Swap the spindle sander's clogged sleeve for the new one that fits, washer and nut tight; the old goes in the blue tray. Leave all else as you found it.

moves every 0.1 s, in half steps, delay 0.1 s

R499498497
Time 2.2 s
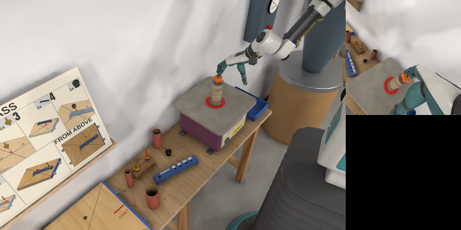C545 R556680481500600500413500549096t515488623i521606624m504606625r487607622l472604602e640580477

hold
Ri501500500r500489501l500498501
Ri502500500m501500500r500458494l502476507
Rm502500500r502436467l506446496
Rm502500500r503449447l507439468
Ri501500500r502476456l505460455
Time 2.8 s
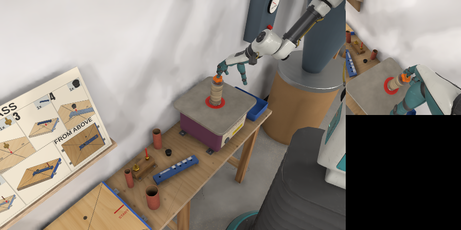C545 R556680481500600500413500549096t515488623i523605624m505606625r488563614l474578609e640580477

Rl501489465
Rl500501483
Rr500500498l500501494
R499490497r500501496l501500497
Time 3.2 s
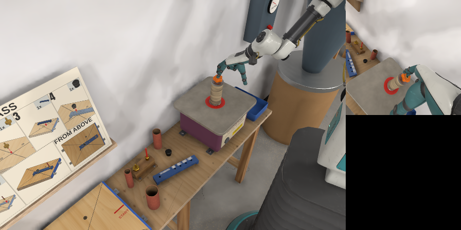C545 R556680481500600500413500549096t515488623i524605624m506606625r490539570l478539563e640580477

R499476497e506484502
R501460496r500500498e504466501
R501450496r500500499e502456504
R499458497e500460507
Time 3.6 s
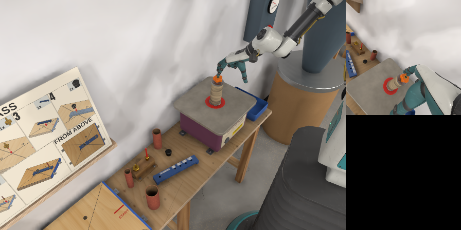C545 R556676481500600500413500549096t515488623i524605624m506606625r490540567l479539560e641577476

R499472497e502476508
hold
hold
hold
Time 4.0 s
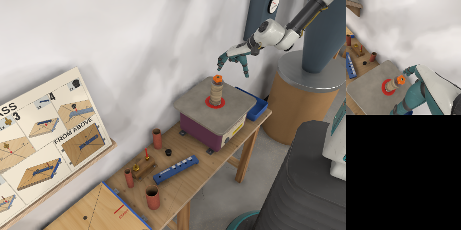C545 R556670481500600500413500549096t515488623i524605624m506606625r490540566l479539560e640570477

hold
hold
hold
B492503496
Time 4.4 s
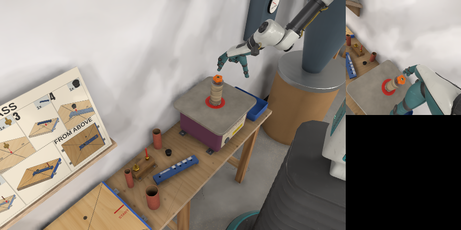C545 R556670481500600500413500549096t515488623i524605624m506606625r490540566l479539560e640571477

B478509488
B465515481
R512488482 B461517478
B464515480
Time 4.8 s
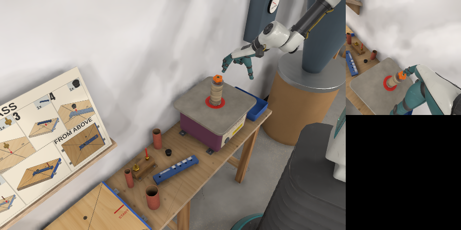C545 R563671478501600499414501552096t515488623i524605624m506606625r490540566l479539560e649571469

B476509487
hold
hold
hold
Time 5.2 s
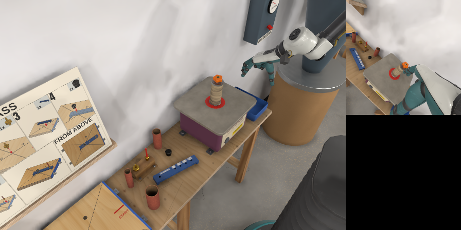C545 R577669467499600501417499555096t515488623i524605624m506606625r490540566l479539560e659571459

hold
hold
hold
hold
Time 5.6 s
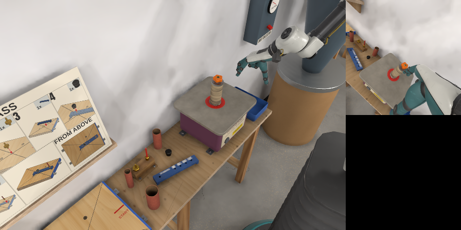C545 R574671471500600499417501555096t515488623i524605624m506606625r490540566l479539560e659571460

hold
hold
hold
hold
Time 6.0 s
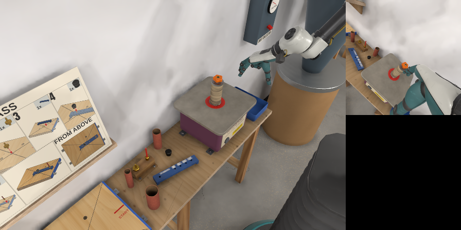C545 R575670470500600500417500555096t515488623i524605624m506606625r490540566l479539560e659571460

hold
R500492500502500501500
R500488507503502502500
R498480521506502506500
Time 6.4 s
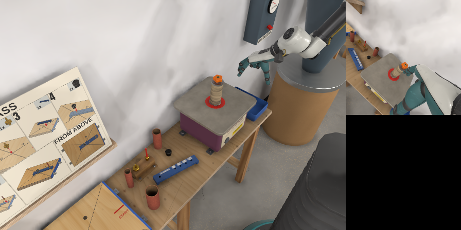C545 R575670470500600500417500555096t515488623i524605624m506606625r490540566l479539560e659571460

R499474533507504507500
R501468546511506509500
R504464555512508511500
R507458562514510512500
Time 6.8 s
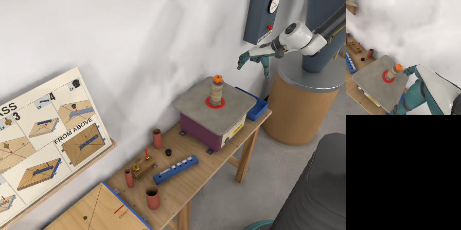C545 R575666477495600505418494557096t515488623i524605624m506606625r490540566l479539560e665573462

R513454571517512511500
R519452575517512511500
R527452583517514511500
R535456588515518510500
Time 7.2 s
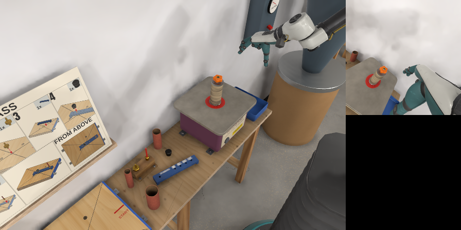C545 R577658491488598515423481562096t515488623i524605624m506606625r490540566l479539560e675580465

R544462589515520510500
R549468588512520508500
R554478584511520505500
R559488580508522503500
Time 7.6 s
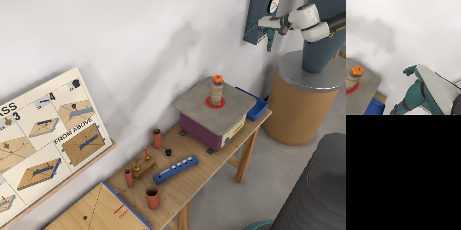C545 R585650510484595526433471568096t515488623i524605624m506606625r490540566l479539560e688594469

R559500573503522502500
R559512566500520500500
R558524558497518498500
R554536548493516496500
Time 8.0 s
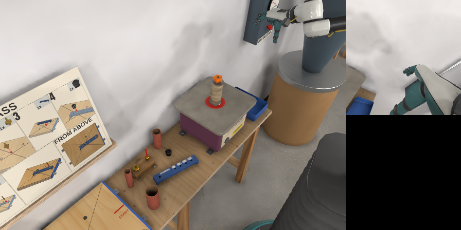C545 R597650525487594530444468576096t515488623i524605624m506606625r490540566l479539560e697613471

R545544537489514495500
R537552527487512494500
R529556517486508493500e487592494
R519558508486506493500e480592494
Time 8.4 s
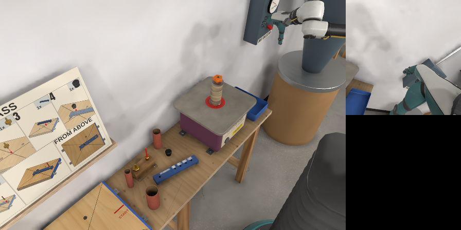C545 R608659533492597524451475583096t515488623i524605624m506606625r490540566l479539560e698634471

R511556502483502493500
R503556495483500493500
R497552491484498494500
R494546487486496496500
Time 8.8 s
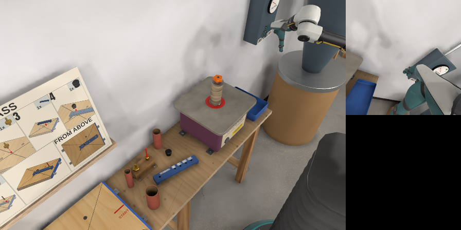C545 R611671534496599513452487587096t515488623i524605624m506606625r490540566l479539560e693651470

R493540486486496496500
R490532486488496497500
R490526486491496496500
R491516489494496498500
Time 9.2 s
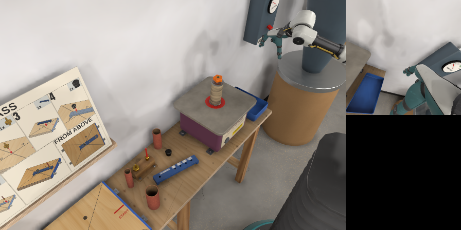C545 R610680531499600503449497586096t515488623i524605624m506606625r490540566l479539560e687661468

R494510491496498499500
hold
hold
hold
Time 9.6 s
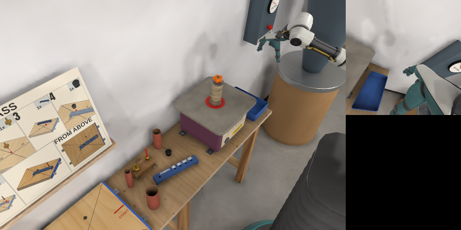C545 R609683530500600500448500585096t515488623i524605624m506606625r490540566l479539560e685664467

hold
hold
hold
R499494494
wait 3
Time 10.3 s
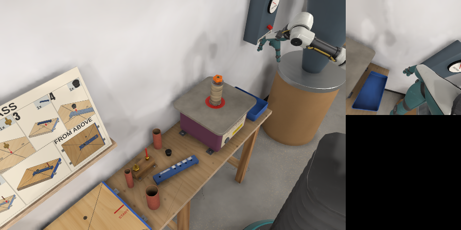C545 R609683529500600500448500585096t515488623i524605624m506606625r490540566l479539560e685663467

R474492485500506500500t500504501i500494501m500495500
R445488471500514500500t500512501i500485501m500488500
R419484456500522500500t500511501i500486501m500488500
R411482450501524498500t500513500i500489500m500488500
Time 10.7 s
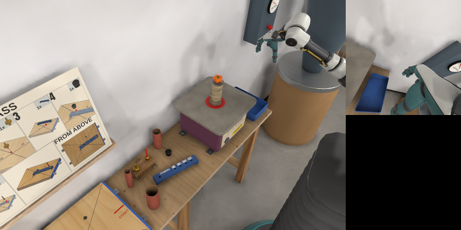C545 R603682526499600500453500588086t515496624i524594626m506598625r490540566l479539560e676671466

R402480444501526498500t500512500i500496500m500488500
R399480440501528498500t500506500i500496500m500494500
R395480437498532499500t500506500i500496500m500495500
R395478437498536499500i500496500m500497500
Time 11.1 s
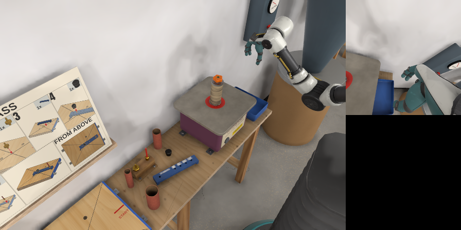C545 R584679516499600500470500595064t515507624i524587626m506586625r490540566l479539560e639684454

R401480439501538498500i500499500m500498500l500500499
R410486444501540498500t500511500i500496500m500494499r500500498l500500498
R421492449501540498500t500504500i500498500m500498500r500500499l500500499
R428494457500540500500t500498500i500499500m501500500l500500501
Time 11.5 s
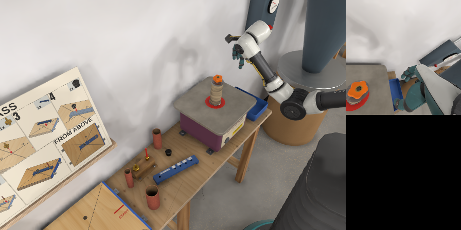C545 R565676505500600500496500600053t515515624i524583626m506582625r490540565l479539559e610680438

R436496459500540500500m500502501r500500501l500500501
R438496463502542501500m500502500
R442502464500542500500
R446508466500540500500
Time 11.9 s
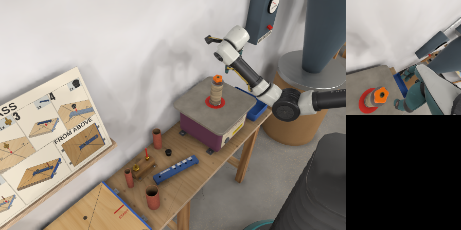C545 R552676498500600500523500597058t515510624i524583626m506583625r490540566l478539560e598671430

R460512473500534500500
R474514481502524501500
R488510489500514500500
R493506493500508500500
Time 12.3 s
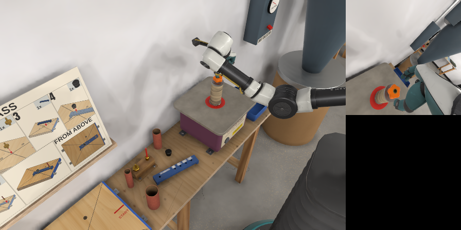C545 R544679494500600500543500590058t515510624i524583626m506584625r490540566l478539560e591664427

R496502495
hold
hold
hold
